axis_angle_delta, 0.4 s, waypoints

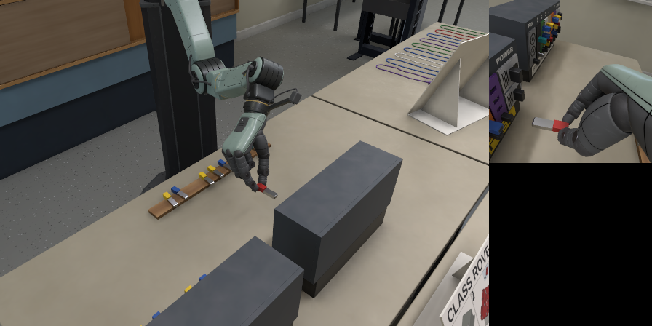R 751 198 136, 33 23 -92, 56 -83 -1, 1, tips 20 42 148, 23 68 150, 8 54 75, -14 52 67. Base. Camera 1485 90 754, -79 9 -60, 11 99 0

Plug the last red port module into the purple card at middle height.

position: 4.7 2.0 0.9; rotation: 0.24 -0.97 -0.05 0.5; gripper: 0.0; thumb: 0.3 1.8 -0.6; index: 0.2 -1.7 -0.7; middle: 0.0 0.0 0.0; ring: 0.0 -0.1 0.0
base: 0.0 0.0 0.0
